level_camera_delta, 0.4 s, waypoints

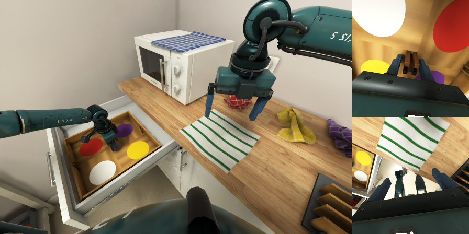R 150 235 274, 0 100 0, 99 0 -14, 110. L -314 547 393, 0 100 0, -66 0 75, 45. Base. Head 8 42. Camera 584, 0 67 74, 100 0 0

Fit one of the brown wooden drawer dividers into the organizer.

R500500500 L498454499500500500500 B500500500 E501500
